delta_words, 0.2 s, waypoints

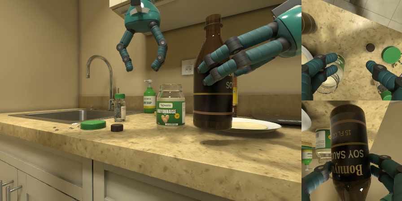R 117 -42 256, -71 40 58, -63 0 -78, 56, tips 0 -38 145, 12 34 146, -12 36 146. L -21 -84 356, 0 100 -1, -98 0 19, 49, tips 0 34 145, 12 -32 147, -12 -32 146. Camera 86, 0 1 100, 100 0 0

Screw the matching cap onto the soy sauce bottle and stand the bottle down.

R up 1 tipaway 0 close 15t500530491i500476494m500475494 L left 32 down 39 away 10 ccw 3 open 1t500501500i500499500m500500500
